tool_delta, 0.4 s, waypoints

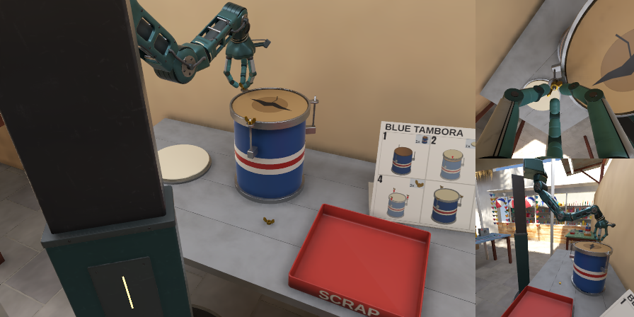R -7 501 1214, 0 100 0, -21 0 -98, 20, tips 0 -18 153, 16 9 152, -16 9 152. Base. Camera 831, -2 55 83, 100 4 0

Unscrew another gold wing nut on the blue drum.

R500500506500500500501t500500500i500500500m500500500 B500500500
